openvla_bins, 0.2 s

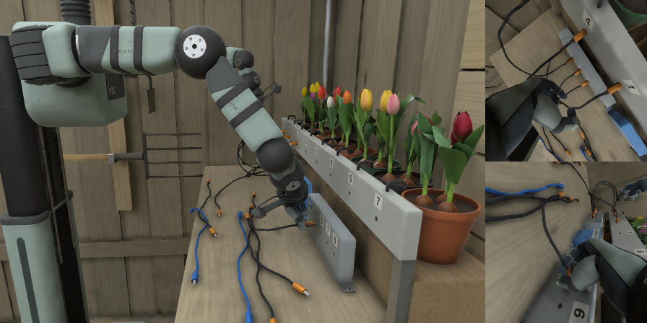R 139 155 788, 42 87 27, -9 -26 96, 0, tips 15 29 90, 15 47 92, 5 36 62, -9 34 56. L 86 -82 1136, 34 80 -49, 13 -55 -82, 12, tips 14 -22 90, 14 -57 91, 6 -37 63, -8 -34 55. Base. Camera 1198, -1 -97 -26

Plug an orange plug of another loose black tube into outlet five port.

129 128 128 128 128 128 1 128 129 128 129 127 128 128 128 128 128 128 128 128 128 128 128 128 128 39 128 128 128 128 128 128 128 128 128 128 128 128 128 128 128
